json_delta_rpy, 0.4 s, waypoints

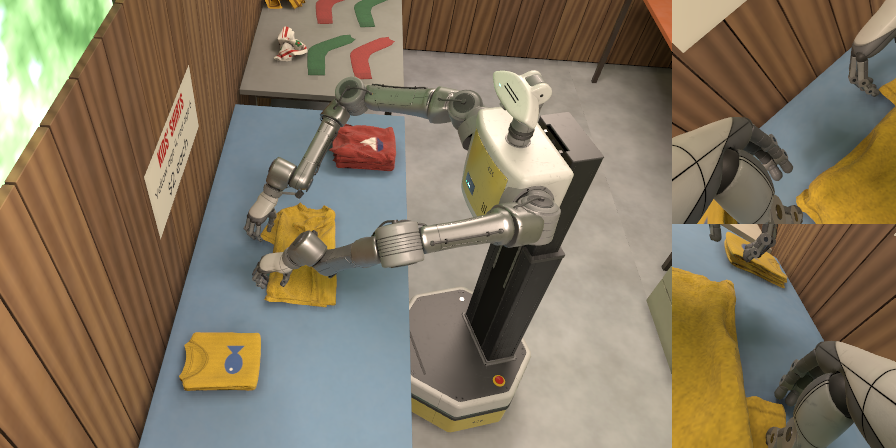R 735 -252 25, 0 0 -100, 82 58 0, 33, tips 15 26 134, 25 75 135, 7 76 135, -12 76 131. L 741 7 100, 0 0 -100, -91 42 0, 38, tips 14 -24 134, 25 -78 135, 7 -78 135, -12 -78 132. Base. Camera 877 1109 1590, -19 -64 -74, -97 23 4

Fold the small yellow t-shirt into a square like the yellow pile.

{"right": {"position": {"x": 0.2, "y": -0.2, "z": -5.7}, "rotation": {"roll": 0.0, "pitch": -0.1, "yaw": -0.1}, "grip": 0.31, "thumb": {"thumb_x": -0.1, "thumb_y": 0.3, "thumb_z": 0.0}, "index": {"index_x": 0.0, "index_y": -0.4, "index_z": 0.0}, "middle": {"middle_x": 0.0, "middle_y": 0.4, "middle_z": 0.0}, "ring": {"ring_x": 0.0, "ring_y": 0.6, "ring_z": 0.0}}, "left": {"position": {"x": 0.0, "y": 0.2, "z": 0.1}, "grip": 0.37, "thumb": {"thumb_x": 0.4, "thumb_y": -0.2, "thumb_z": 0.1}, "index": {"index_x": -0.1, "index_y": 0.6, "index_z": 0.0}, "middle": {"middle_x": 0.0, "middle_y": -0.1, "middle_z": 0.0}, "ring": {"ring_x": 0.0, "ring_y": -0.1, "ring_z": 0.0}}, "base": {"forward": 0.0, "left": 0.1, "turn_left": 0.0}}
